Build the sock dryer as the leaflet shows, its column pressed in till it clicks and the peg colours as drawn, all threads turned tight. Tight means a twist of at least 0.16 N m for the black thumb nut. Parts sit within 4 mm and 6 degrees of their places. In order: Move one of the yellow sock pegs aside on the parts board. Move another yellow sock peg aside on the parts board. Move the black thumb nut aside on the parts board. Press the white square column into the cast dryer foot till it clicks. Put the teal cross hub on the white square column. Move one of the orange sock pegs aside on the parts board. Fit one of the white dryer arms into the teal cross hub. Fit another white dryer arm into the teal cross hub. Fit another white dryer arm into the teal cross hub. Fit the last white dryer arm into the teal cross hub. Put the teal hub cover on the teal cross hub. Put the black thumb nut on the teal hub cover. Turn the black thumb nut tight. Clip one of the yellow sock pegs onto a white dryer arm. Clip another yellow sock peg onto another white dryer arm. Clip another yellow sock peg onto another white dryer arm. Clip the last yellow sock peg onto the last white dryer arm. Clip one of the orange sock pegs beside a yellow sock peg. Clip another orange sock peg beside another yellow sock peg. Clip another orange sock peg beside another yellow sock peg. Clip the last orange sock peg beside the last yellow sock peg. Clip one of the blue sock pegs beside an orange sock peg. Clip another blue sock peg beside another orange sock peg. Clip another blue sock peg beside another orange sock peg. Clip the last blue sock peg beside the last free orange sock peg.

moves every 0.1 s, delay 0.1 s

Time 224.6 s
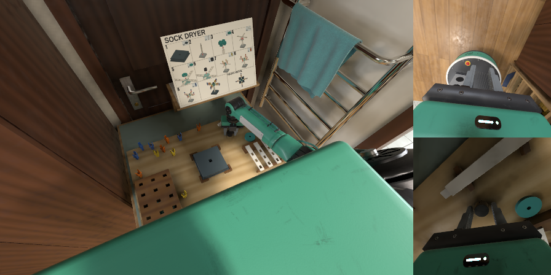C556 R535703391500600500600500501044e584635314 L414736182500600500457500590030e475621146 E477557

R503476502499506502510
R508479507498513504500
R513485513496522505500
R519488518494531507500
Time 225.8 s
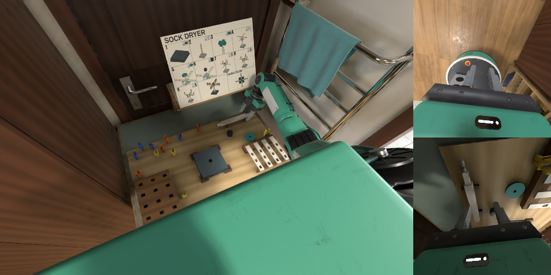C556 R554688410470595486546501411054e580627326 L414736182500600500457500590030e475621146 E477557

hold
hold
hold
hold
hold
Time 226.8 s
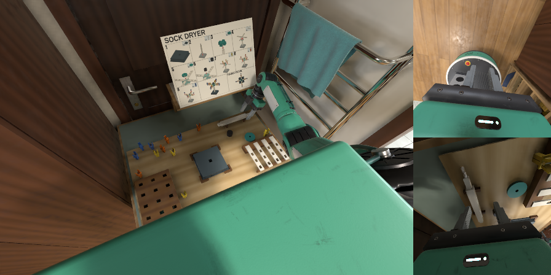C556 R554689412469594486541500409054e579626328 L414736182500600500457500590030e475621146 E477557

R494526510
R493529512
R495519508
R498506502
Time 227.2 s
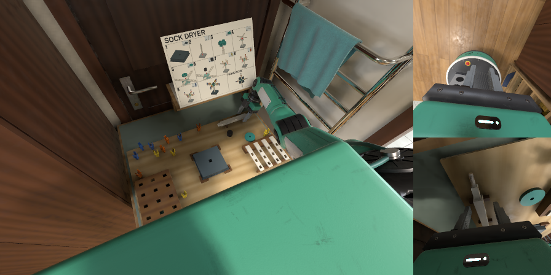C556 R552701417468594486540500408054e571620335 L414736182500600500457500590030e475621146 E477557

hold
hold
hold
R500499500500500499460
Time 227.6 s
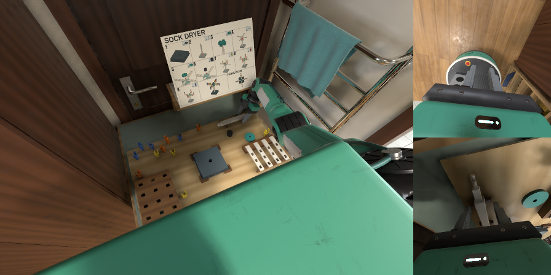C556 R552701417469594486540500408054e570619337 L414736182500600500457500590030e475621146 E477557

R499499500500500499460
R499498499500500500460
hold
hold
hold
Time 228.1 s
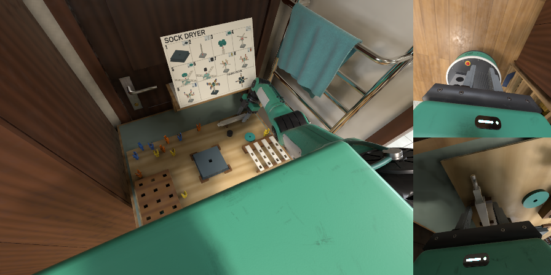C556 R552701417469594486540499408050e569619337 L414736182500600500457500590030e475621146 E477557

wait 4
R500498499500500500510
R500498499501500500504
hold
R500499498500500500500
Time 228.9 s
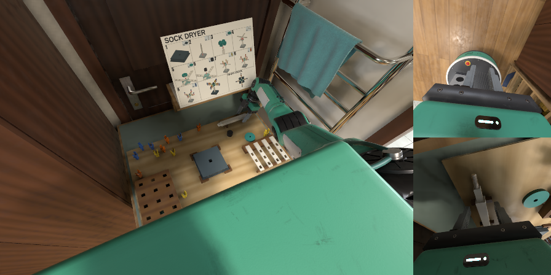C556 R552701417469594487540500408054e570619337 L414736182500600500457500590030e475621146 E477557

hold
hold
hold
R501492496
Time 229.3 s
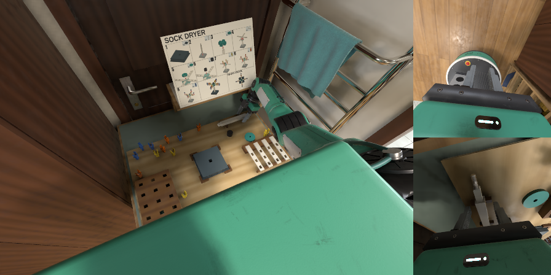C556 R552701417469594486540500408054e570619337 L414736182500600500457500590030e475621146 E477557

R503484493
R505475489
R505470486
R505473487
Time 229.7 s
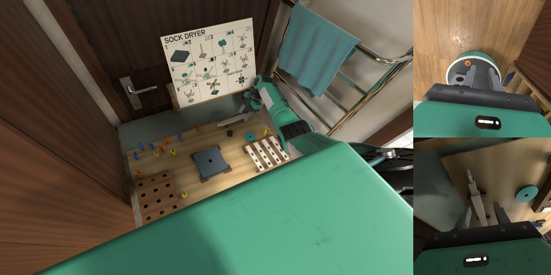C556 R553694414470594487540500408054e574623332 L414736182500600500457500590030e475621146 E477557

R503480491
R501490495
R500496498
hold
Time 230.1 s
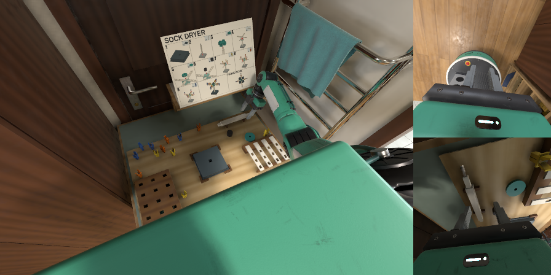C556 R554687412469594487540500408054e579627327 L414736182500600500457500590030e475621146 E477557

hold
hold
R500499499500499500500
hold
hold
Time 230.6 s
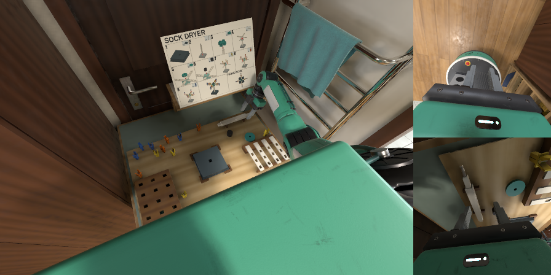C556 R555687411469594486540500409054e579627327 L414736182500600500457500590030e475621146 E477557

hold
R499498499501500502484
R498498499502500503500
R497498499503500506500
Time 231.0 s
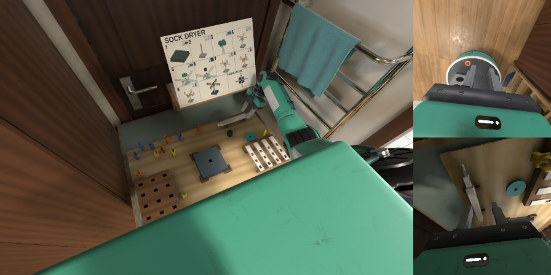C556 R554687412468594487541501409038e579627327 L414736182500600500457500590030e475621146 E477557

R496497499505500508500
R496497498506500509500
R496497499506500509500
R496498499504500507500
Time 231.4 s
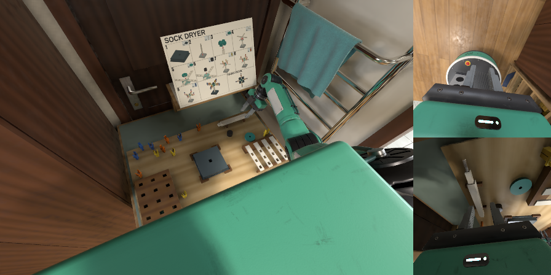C556 R553686411457590493540512409038e581629323 L414736182500600500457500590030e475621146 E477557

R497498499503500505500
hold
hold
hold
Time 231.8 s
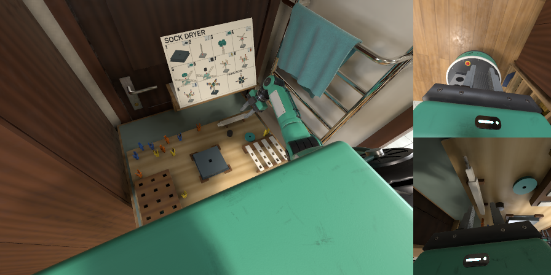C556 R552686412452588496539518410038e581631321 L414736182500600500457500590030e475621146 E477557

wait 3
R499503500
R498507502
R497513504500499499500
R497518506
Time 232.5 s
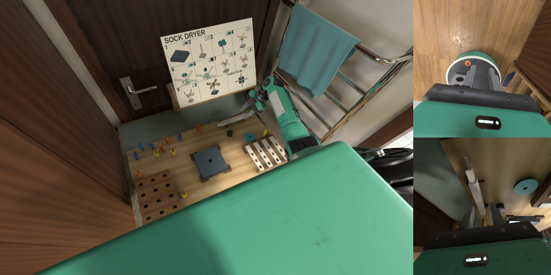C556 R552688412452588496539518410038e581631322 L414736182500600500457500590030e475621146 E477557

R495525509
R495529510
R496519506
R499506502
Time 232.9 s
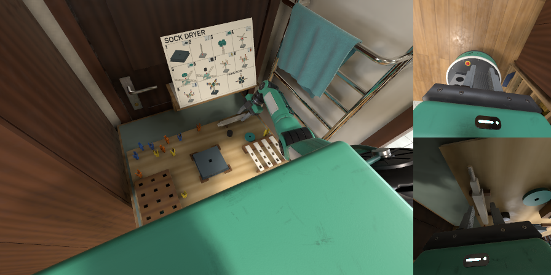C556 R550699416452588495540517410038e575626329 L414736182500600500457500590030e475621146 E477557

R500500499
hold
hold
R500499499500500500471
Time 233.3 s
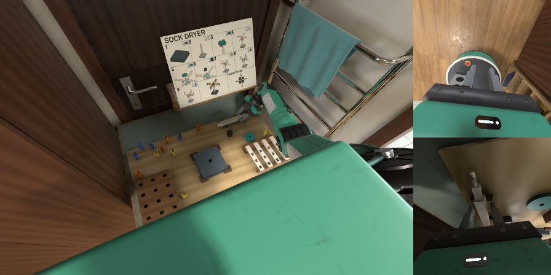C556 R550701417452588496540517410038e574625330 L414736182500600500457500590030e475621146 E477557

hold
R500498499
hold
hold
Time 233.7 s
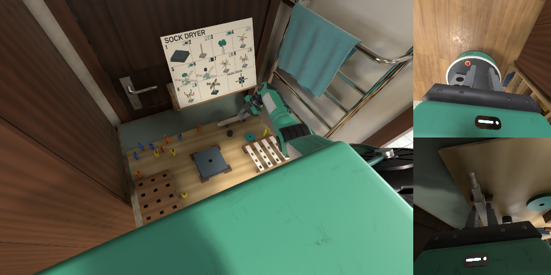C556 R550701417453588496540517410019e574625330 L414736182500600500457500590030e475621146 E477557

hold
R499492499
R500484499
R502475496501498500500
R503470493504495500500
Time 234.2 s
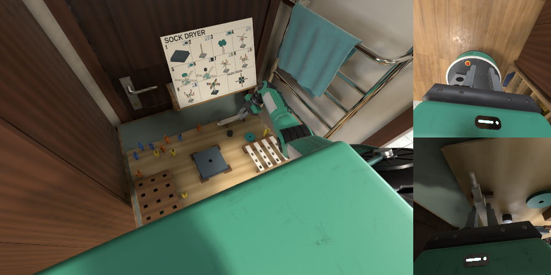C556 R550698417453588496540517410019e575626329 L414736182500600500457500590030e475621146 E477557

R507474485508488500500
R511478477513481499500e529513471
R512477474517475498500
R512471475520469498500
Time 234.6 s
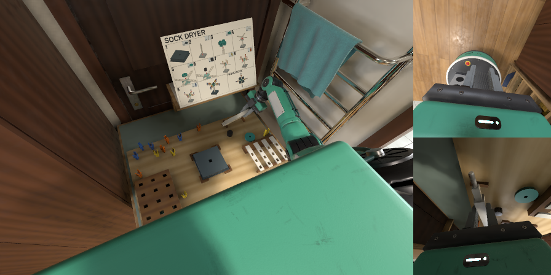C556 R553687411455589498555526421019e584631319 L414736182500600500457500590030e475621146 E477557

R509461483522464497500
R505451491524461495500
R502444498524460494500
R501442500524459493500
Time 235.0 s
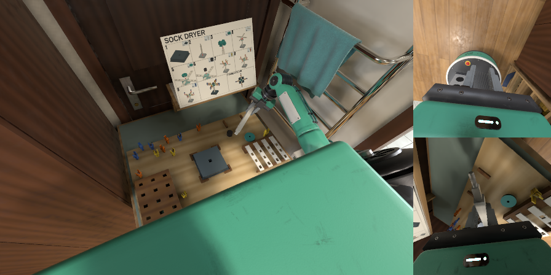C556 R556672404459591505586540469019e598631311 L413736182500600500457500590030e475621146 E477557

R500443500523458492500
R498449496522458491500
R492464488522457490500
R484484478521458489500
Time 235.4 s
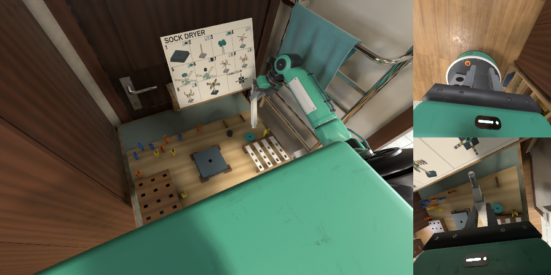C556 R556648404465593513588528539019e609622313 L414736182500600500457500590030e475621146 E477557

R477504468521458488500
R473516461520458487500
R471523457519458486500
R470523457518458485500
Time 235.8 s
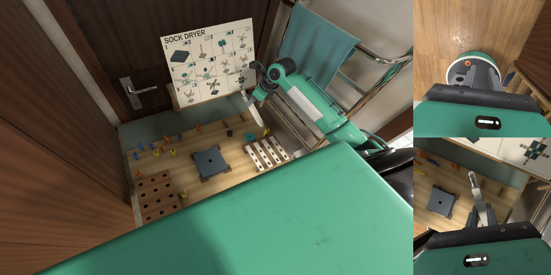C556 R547649391471593522548495588019e618618308 L414736182500600500457500590030e475621146 E477557

R470523457517458484500
R470523457516458483500
R470524457515458482500e498503499
R470524458514458481500e493507502
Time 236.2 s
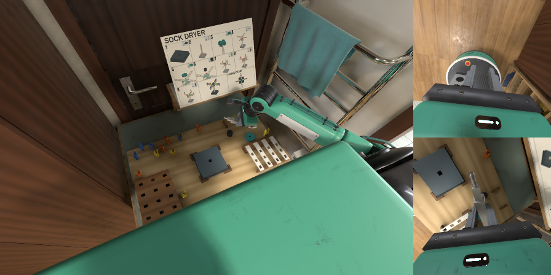C556 R535659373478593529483467593019e622616305 L414736182500600500457500590030e475621146 E477557

R469524457514458480500e489509505
R470523458513458479500e485510506
R470523458512459479500e480513506
R470523458511459478500e476515507
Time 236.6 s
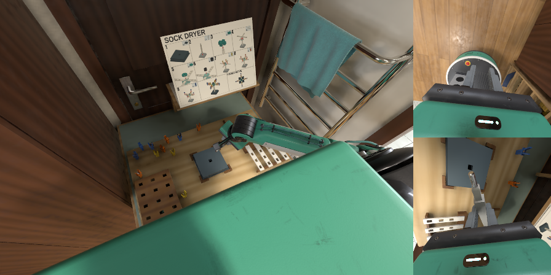C556 R522670355485592537423466554019e618620306 L414736182500600500457500590030e475621146 E477557

R472522459509462478500e473517508
R476519464508466480500
R482514474506475485500
R489509484503484491500
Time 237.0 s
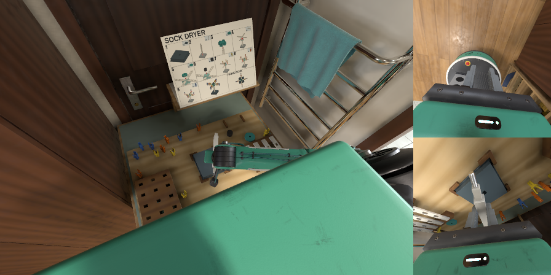C556 R511680339492590543400491499019e607627310 L414736182500600500457500591030e475621146 E477557

R495504492501493496500
hold
hold
hold
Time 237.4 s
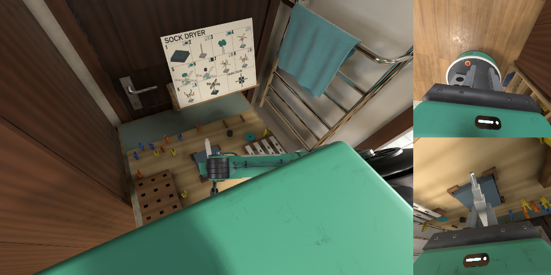C556 R507682335493589545401500485019e603628311 L414736182500600500457500590030e475621146 E477557

hold
hold
hold
R500500500
hold
R500499500
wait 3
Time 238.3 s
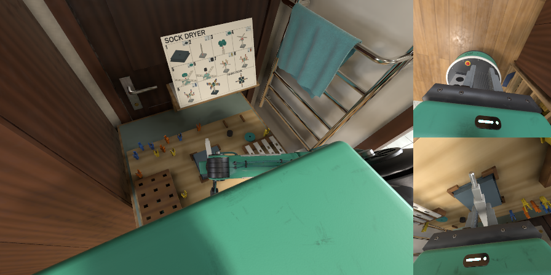C556 R507683335493589545401500485019e603628311 L414736182500600500457500590030e475621146 E477557

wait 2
B498501501
B491505504
B482511509
B472516515
B463521519
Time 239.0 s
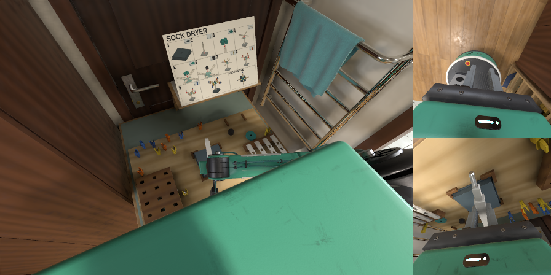C557 R507683334493589544401500485019e602628308 L413735181500600499457501590030e475621143 E477557

B455525522
B449528525
B445530528
B442532530
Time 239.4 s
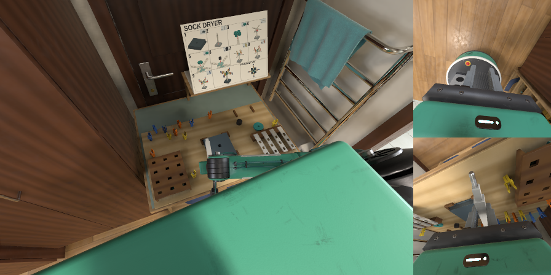C556 R508682334493589545401500485019e603628311 L414736182500600500457500591030e475621146 E477557

B442532530
B442532529
B444531528
B448529526
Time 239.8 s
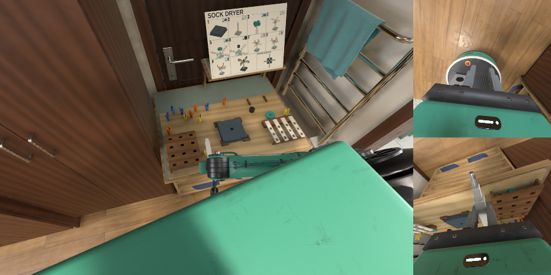C556 R508683335493589545401500485019e603628311 L414736182500600500457500590030e475621146 E477557

B455525523
B462521519
B471516515
B480512511
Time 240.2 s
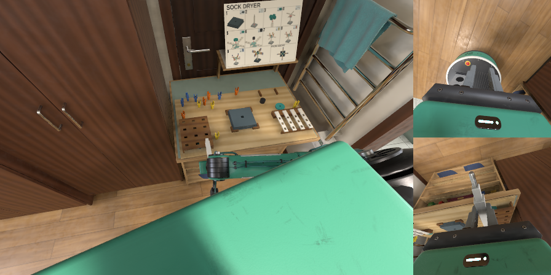C556 R508682336493589545401500485019e603628312 L414736183500600500457500590030e475621148 E477557

B489506506
hold
hold
hold
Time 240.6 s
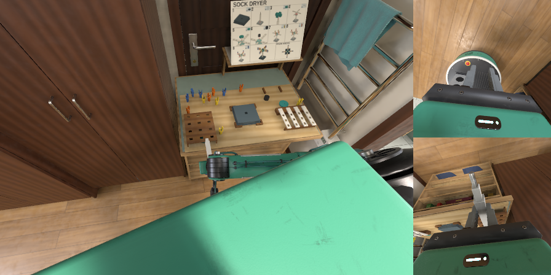C556 R508682335493589545401500485019e603628312 L414736183500600500457500591030e475621147 E477557

hold
hold
hold
E491490
